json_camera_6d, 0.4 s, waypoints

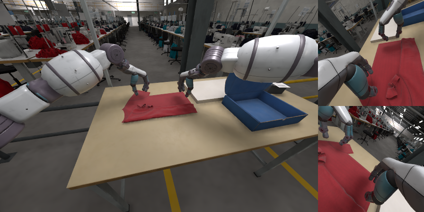R 158 -89 661, -1 75 66, -38 -61 69, 42, tips 22 27 153, 30 89 154, 6 89 154. L -112 -96 660, 3 82 57, -67 44 -60, 46, tips 21 -25 153, 29 -91 154, 6 -91 154. Base. Camera 432, 0 -77 -63
{"right": {"position": [0.158, -0.089, 0.661], "rotation": [-0.923, 0.246, -0.295, -0.384, -0.615, 0.689], "gripper": 0.042, "thumb": [0.022, 0.027, 0.153], "index": [0.030, 0.089, 0.154], "middle": [0.006, 0.089, 0.154]}, "left": {"position": [-0.112, -0.096, 0.660], "rotation": [0.743, 0.365, -0.562, -0.669, 0.439, -0.600], "gripper": 0.046, "thumb": [0.021, -0.025, 0.153], "index": [0.029, -0.091, 0.154], "middle": [0.006, -0.091, 0.154]}, "base": [0.000, 0.000, 0.000]}

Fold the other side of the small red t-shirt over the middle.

{"right": {"position": [0.135, -0.148, 0.740], "rotation": [-0.979, 0.133, -0.154, -0.204, -0.662, 0.721], "gripper": 0.050, "thumb": [0.022, 0.023, 0.153], "index": [0.030, 0.094, 0.154], "middle": [0.006, 0.094, 0.154]}, "left": {"position": [-0.136, -0.141, 0.763], "rotation": [0.944, 0.203, -0.259, -0.329, 0.596, -0.732], "gripper": 0.045, "thumb": [0.021, -0.025, 0.153], "index": [0.029, -0.091, 0.154], "middle": [0.006, -0.091, 0.154]}, "base": [0.000, 0.000, 0.000]}
